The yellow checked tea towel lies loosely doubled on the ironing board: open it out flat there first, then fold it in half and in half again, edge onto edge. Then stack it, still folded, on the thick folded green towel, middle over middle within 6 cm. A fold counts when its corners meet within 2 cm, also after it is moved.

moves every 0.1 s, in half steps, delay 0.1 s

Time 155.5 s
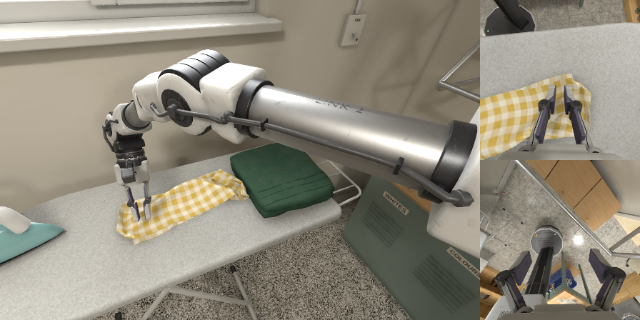C540 R725533347500600500593500464096e699454277 L445632347513587452403501474014e489541331

L496538486
L501534493500502500500
L503520497
L506506500
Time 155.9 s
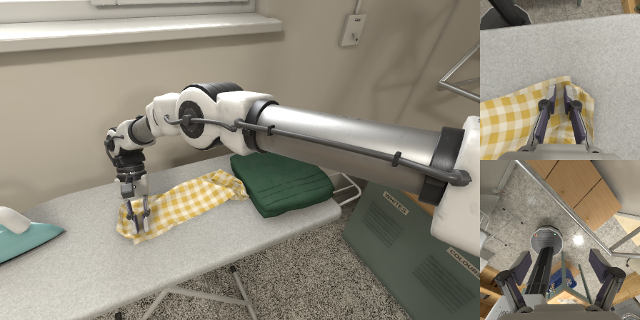C540 R725533347500600500593500464096e699454276 L444640346513586451403500476014e494551335

L516496509
L530496518
L536496526
L536498526
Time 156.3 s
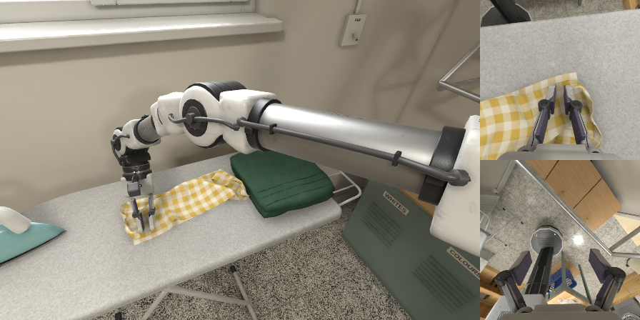C540 R725533347500600500593500464096e699454277 L447641348512586451403500476014e495551336

L536498526
L536496523
L524496513
hold
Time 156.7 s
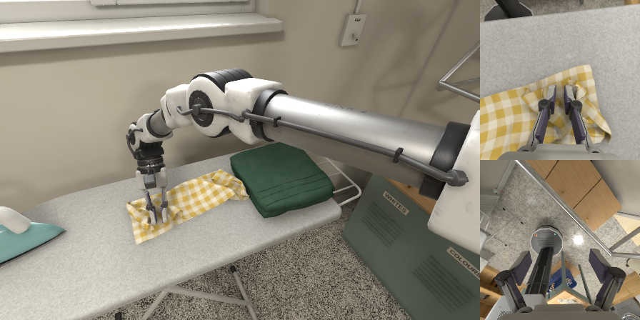C540 R725533347500600500593500464096e699454277 L454641354512586451403500476014e497548339

L503498497
hold
hold
hold
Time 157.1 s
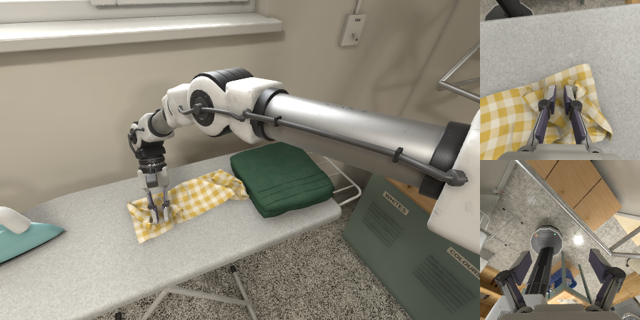C540 R725533347500600500593500464096e699454276 L454641354512586451403500476014e497548340

L503496497500500500493
L503496497500500500493
L504498495500500500495
hold
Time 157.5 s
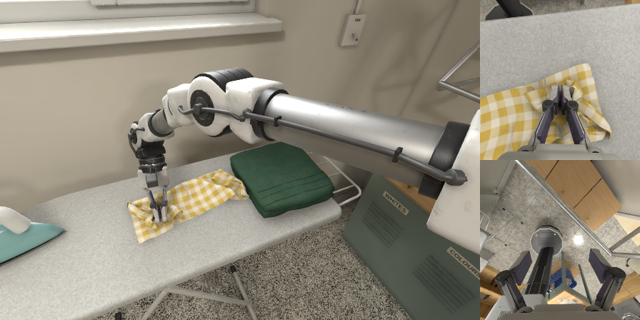C540 R725533347500600500593500464096e699454277 L454641355512586451403500476004e497548340

hold
L501496496
hold
hold
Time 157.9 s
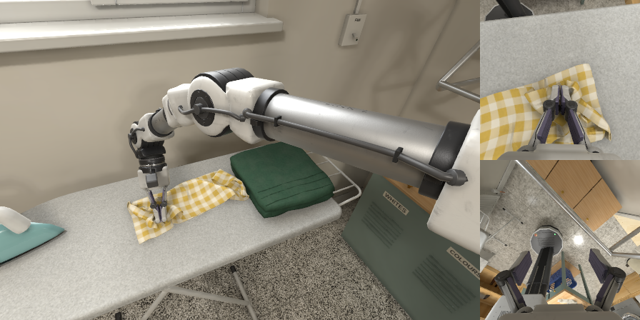C540 R725533347500600500593500464096e699454277 L454641355512586451403500476002e497548340

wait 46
L501498498
hold
hold
hold
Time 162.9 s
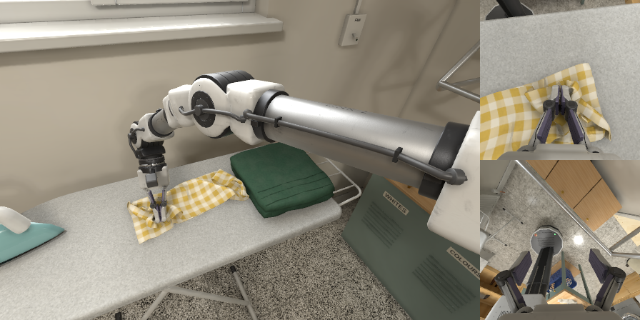C540 R725533347500600500593500464096e699454276 L454641355513586451403500476002e498549340

L497478495502500501500
L490460494504500501500
L482452493506500502500
L477454490504500501500
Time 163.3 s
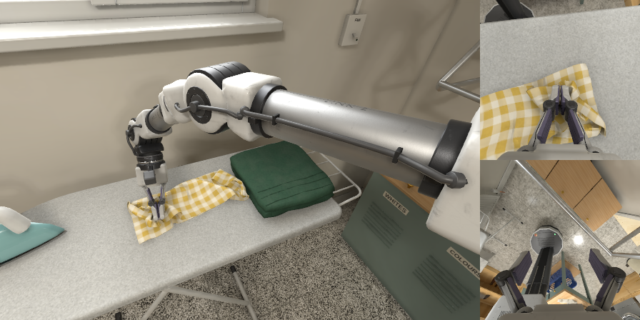C540 R725533347500600500593500464096e699454277 L453637355512587452403500476002e495544338

L470458492504500501500
L470464495
L481476497502500501500
L494490498
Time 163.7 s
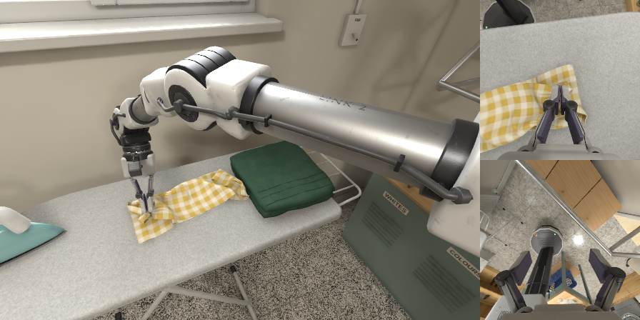C540 R725533347500600500593500464096e699454277 L447629354512589455403500475002e491540334

L501496496
hold
hold
hold
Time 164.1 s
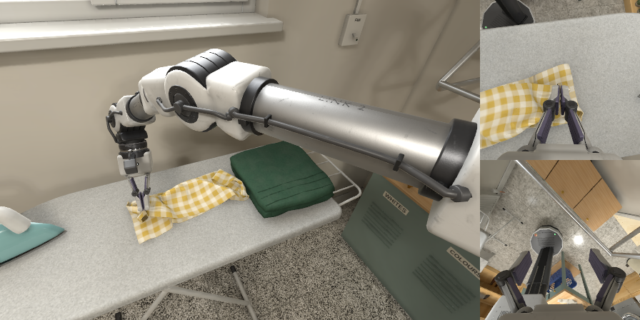C540 R725533347500600500593500464096e699454277 L445629354511589455403500476002e491541334

L504492471498500499500
L508494451497498497500
L516506451497498497500
L523518464497500497500
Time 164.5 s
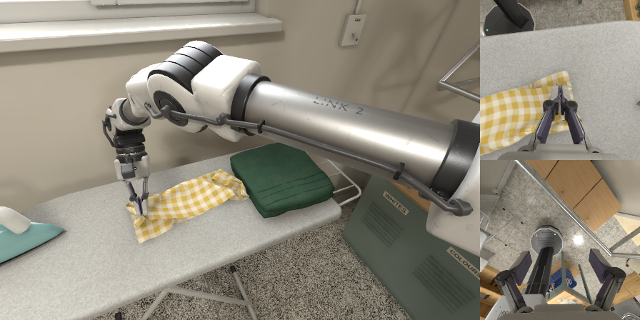C540 R725533347500600500593500464096e699454277 L446629349513588454403501475002e487538329

L527524487
L530528505500500500500
L534526519502500501500
L537522522503500503500
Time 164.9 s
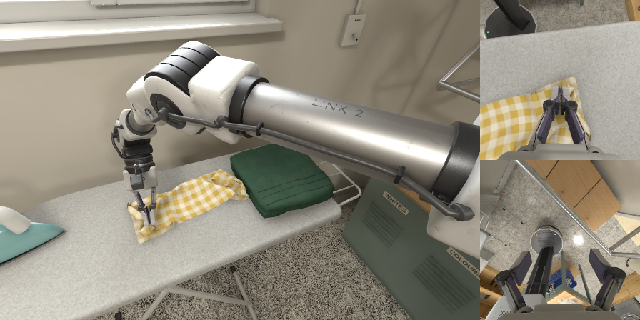C540 R725533347500600500593500464096e699454277 L451635348513587453403501475002e487538328

L540518521
L537514519504502501500
L525508511504502501500
L510500504
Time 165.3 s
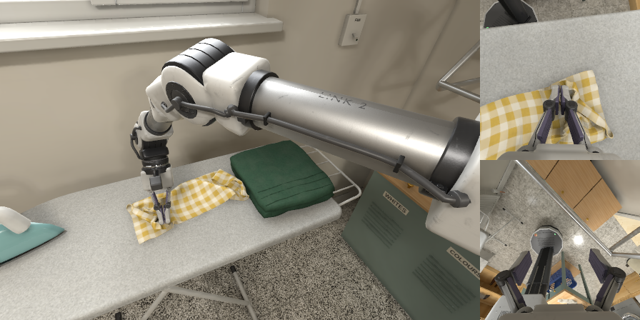C540 R725533347500600500593500464096e699454276 L458639352512588454403500476002e491538333

hold
hold
hold
L492498491
L483500486
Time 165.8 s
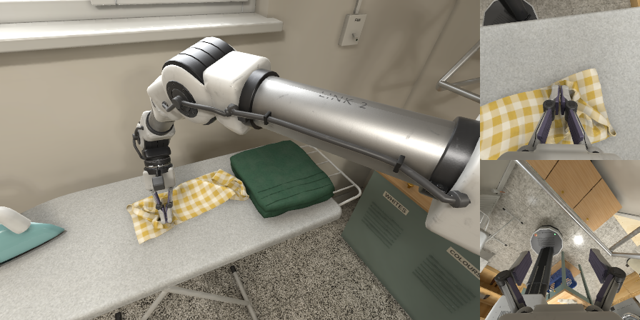C540 R725533347500600500593500464096e699454277 L459639353511589455403500476002e491537333

L478500483
L479500484
hold
L498498493
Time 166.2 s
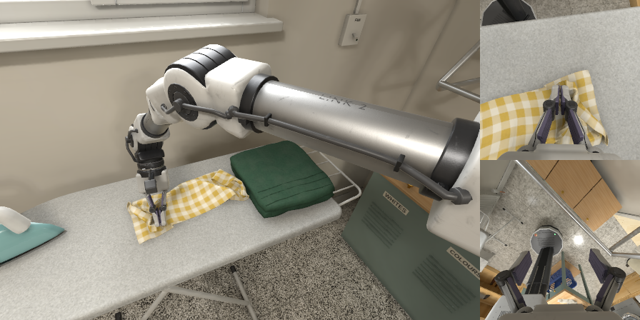C540 R725533347500600500593500464096e699454276 L454640351512589455403500476002e491540334

hold
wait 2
L501496496502500501515
hold
hold
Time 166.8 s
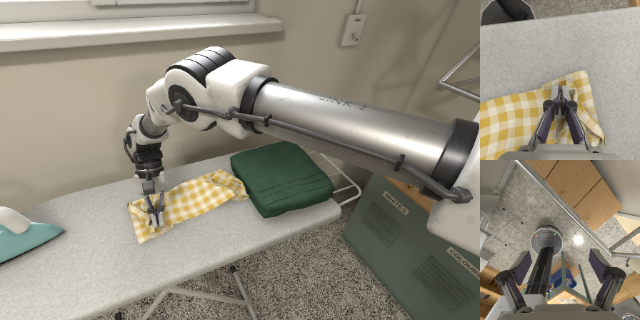C540 R725533347500600500593500464096e699454277 L454640350511589455403500476003e491540333

hold
L503492497500496500500
L501468498502478501500
L499442502503458503500
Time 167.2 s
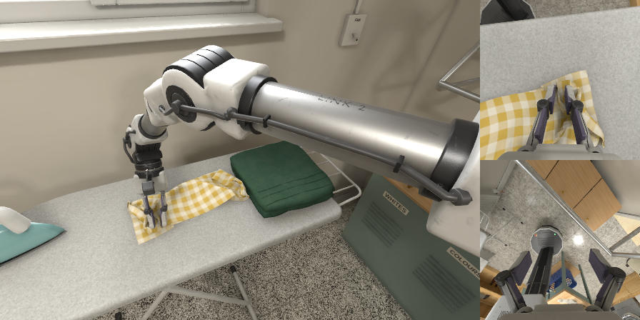C540 R725533347500600500593500464096e699454277 L454640350511589456403500475017e491540333

L489432509504446501500
L477436520506442502500
L480454523504456501500
L491476513
